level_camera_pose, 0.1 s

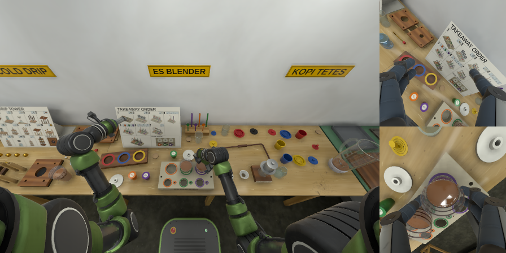R 75 798 337, 0 100 0, 71 0 -70, 65, tips 0 -42 145, 12 39 146, -12 39 146. L -365 532 417, -25 74 63, 76 -25 59, 106, tips 0 62 146, 12 -61 147, -12 -60 147. Base. Head 0 52. Camera 896, 0 78 62, 100 0 0
R519699334500600500571500430065t500500500i500500500m500500500 L409633354475574563576475559106t500500500i500500500m500500500 B500500500 E500500

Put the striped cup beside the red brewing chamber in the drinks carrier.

R519699334500600500571500430050t500506500i500494500m500494500 L407634354475574562575474561106i500499500
